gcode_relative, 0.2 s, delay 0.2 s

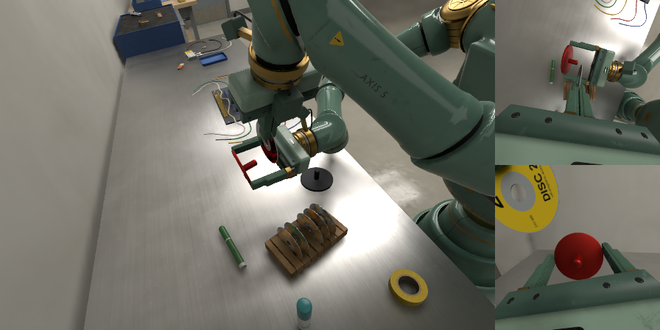R 656 -50 189, 96 26 4, 25 -95 20, 89. L 612 6 309, 10 -34 -94, -96 -26 -1, 0. Camera 663 347 560, -2 -73 -68, -98 16 -14

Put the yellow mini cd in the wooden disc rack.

T1 G91 G1 X4.1 Y-7.1 Z-12.6 A-0.7 B8.2 C-1.7 S79.0
T2 G91 G1 X2.9 Y9.3 Z-15.5 A0.7 B0.3 C1.0 S0.0
